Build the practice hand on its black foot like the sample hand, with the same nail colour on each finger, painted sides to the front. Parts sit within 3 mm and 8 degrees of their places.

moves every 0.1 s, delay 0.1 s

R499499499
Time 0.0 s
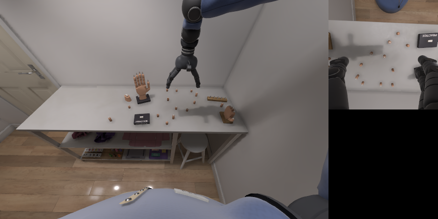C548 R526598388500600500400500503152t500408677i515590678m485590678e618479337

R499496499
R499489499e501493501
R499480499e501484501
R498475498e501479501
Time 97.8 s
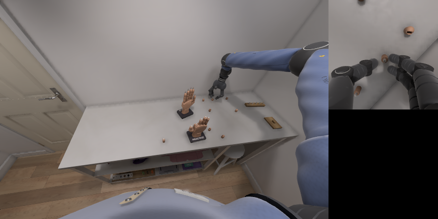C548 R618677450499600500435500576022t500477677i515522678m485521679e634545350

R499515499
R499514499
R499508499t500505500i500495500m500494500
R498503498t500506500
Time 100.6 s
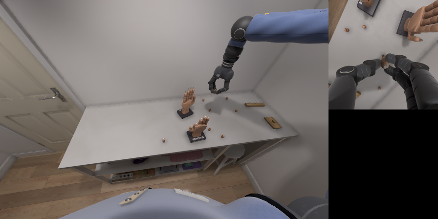C548 R586619399500600502436499577006t500485677i515514678m485513679e658511322

R463498444e500486493
R462498443e501493495
R465499446498501501500e500495497
R469499452e494483498
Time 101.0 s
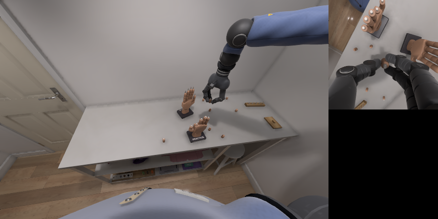C548 R569618372501600501437500578006t500485677i515514678m485513679e658504318

R472500459e492483500
R476499465e495492501
R481499471e498498501
R485500478
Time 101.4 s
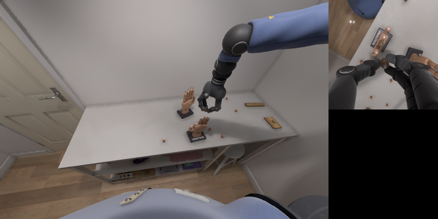C548 R560618358501600501437500578006t500485677i515514678m485513679e655498319

R489502485
R493504491
R496506496
R498504498
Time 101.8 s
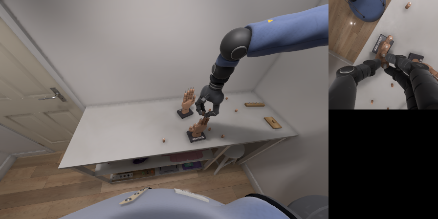C548 R556620352500600500437500578006t500485677i515514678m485513679e653499321

hold
hold
hold
hold
R499504498501501501500
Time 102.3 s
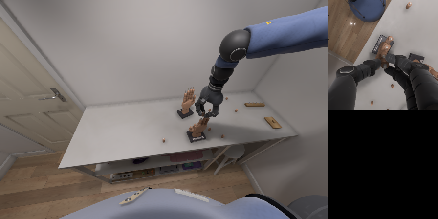C548 R556621352500600500437500578006t500485677i515514678m485513679e653499321

R499510497502501501500
R499512496502500501500
R499511498
R499507499
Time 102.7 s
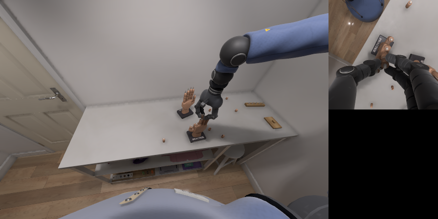C548 R556626352498600502438497578006t500485677i515514678m485513679e654503322

R499503498
R499501498
R499501499
R499501499e501501499
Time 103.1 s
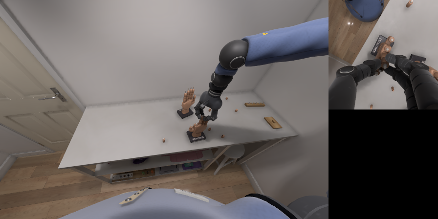C548 R556628351498600502438497578006t500485677i515514678m485513679e655504322

R498501499
R498501499
R499502499
hold
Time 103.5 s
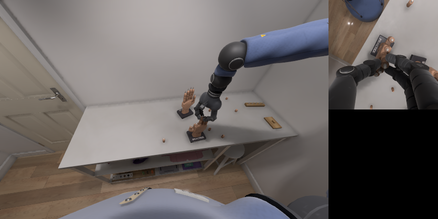C548 R556629351498600502438497578006t500485677i515514678m485513679e654504323

hold
hold
R498500499
R498502499t500504499
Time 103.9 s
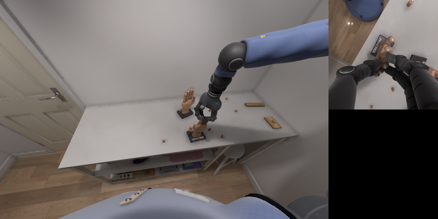C548 R556629351498600502438497578006t500485677i515514678m485513679e654505323

hold
Rt500503499i500498499m500497499
Rt500501500i500499500m500499500
Rt500499500i500501500m500501500
Rt500498500i500502500m500502500
Rt500497500i500504500m500503500
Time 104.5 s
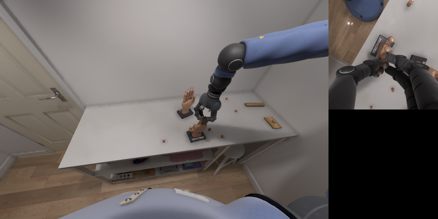C548 R556630351498600502438497578009t500483677i515515678m485514679e654505323

Rt500496500i500505500m500505500
Rt500495499i500507500m500508499
Rt500497499i500503500m500505499
hold
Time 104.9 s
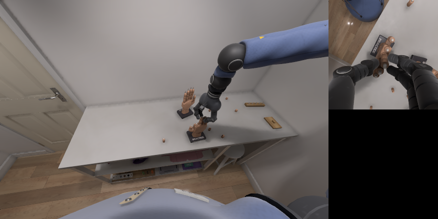C548 R556630351498600502438497578020t500478677i515521678m485521678e654505323

Rm500500499
R498498498t500499500i500501500m500501500
R494491498
R488484497500499500500
R474485495500498499500e482487512
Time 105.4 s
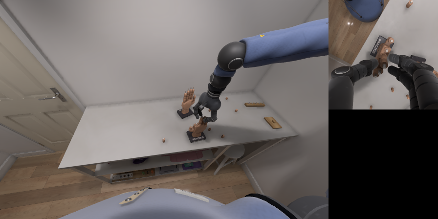C548 R554627351498600502437497578022t500477677i515522678m485522678e652503324

R460492492500498499500e467488525
R448509491499497499500e457496538
R442525490499496500500e447509547
R441537489500496500500e442521550
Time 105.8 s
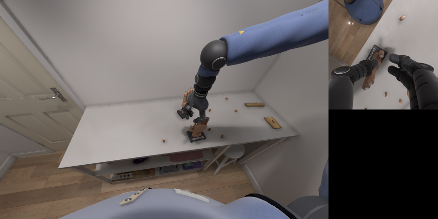C548 R533630347500600501434499575022t500477677i515522678m485522678e631500341

R443543489500497500500e440529548
R445548488500497500500e439536545
R446552489500497501500e440544540
R451554490500497501500e444547533
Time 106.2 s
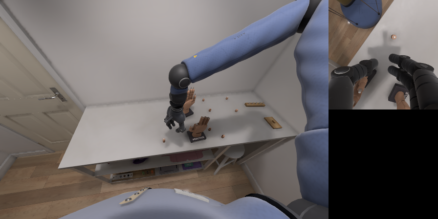C548 R508652342500600500430500571022t500477677i515522678m485522678e600514362

R466548493e461543522
R480540495500499501500e478537513
R492526497
R499515498
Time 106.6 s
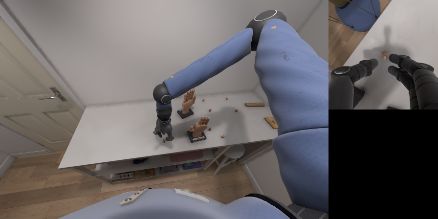C548 R499669340500600499429501570022t500477677i515522678m485522678e587529368

hold
hold
hold
hold
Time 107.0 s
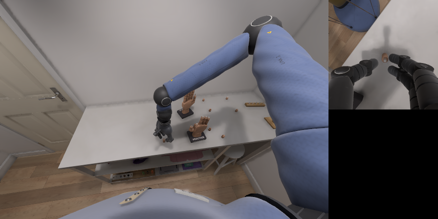C548 R498671340499600500429500570022t500477677i515522678m485522678e587530369

hold
hold
R500500499
hold
hold
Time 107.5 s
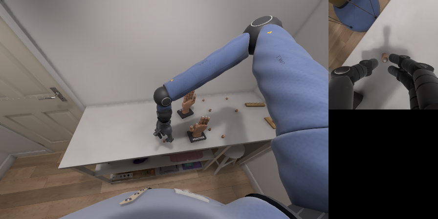C548 R499671340499600499429500570022t500477677i515522678m485522678e588531369

hold
R499503499
R499508499
R499514499501499499500
R499517500
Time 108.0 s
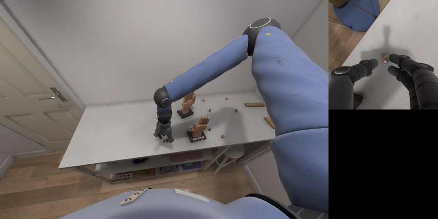C548 R499674340500600500429500570022t500477677i515522678m485522678e587534370

R499515499500500500500
R499511499t500504500i500495500m500496500
Rt500505500i500494500m500495500
R499500499t500505500i500494500m500495500
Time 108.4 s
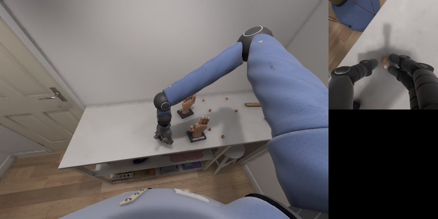C548 R499680340500600500428500570018t500479677i515520678m485520678e586539370

Rt500505500i500494500m500495500
Rt500505500i500494500m500495500
Rt500501500i500499500m500495500
Rt500499500m500494500
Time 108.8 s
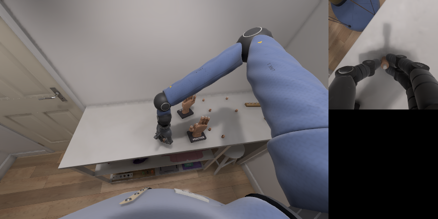C548 R499680340500600500428500570008t500484677i515514679m485515678e586539370

Rt500503499i500496498m500498499
Rt500506498i500494498
Ri500496499m500500499
R500498499t500504498
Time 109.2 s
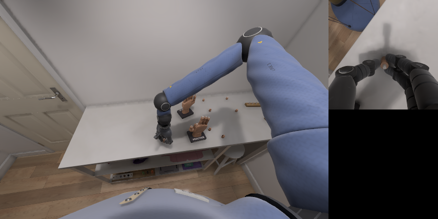C548 R499680340500600500428500570007t500484677i515513678m485514678e586539370

R504491500t500504499m500498499e506491497
R511481501t500503499
R525465504500501500500
R540452506e554459478
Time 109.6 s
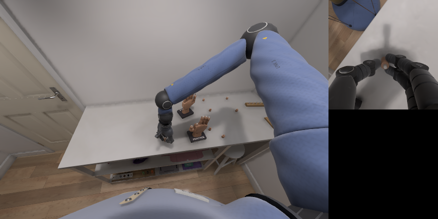C548 R503673341500600500428500570007t500484677i515514679m485514678e595530367

R551444508500501500500e565452467
R555440510t500504499i500496499m500497499e571452457
R555441510499501499500e571458451
R554440510499502499500i500495498e568462446
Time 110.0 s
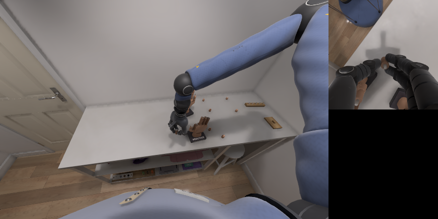C548 R526649345499600501429499571007t500484677i515514679m485514678e624509349

R550446509e559470447
R543455508500501499500e548478452
R530471505e531488467
R515489503
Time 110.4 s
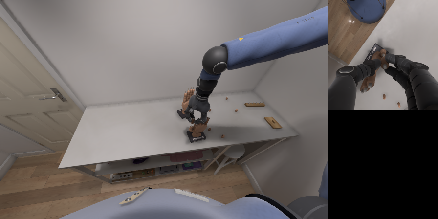C548 R546628350499600501431499572007t500484677i515513678m485514678e645499329

R504500502
hold
R499499499
hold
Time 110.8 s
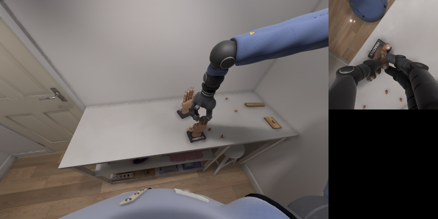C548 R549628350500600500431500572007t500484677i515513678m485514678e646499328

hold
hold
hold
hold
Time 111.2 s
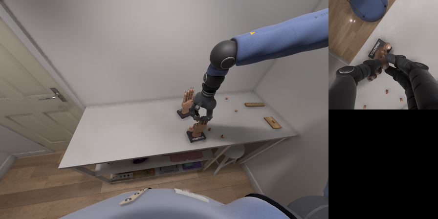C548 R549628350500600500431500572007t500484677i515513678m485514678e646499328

R497499499
hold
hold
hold
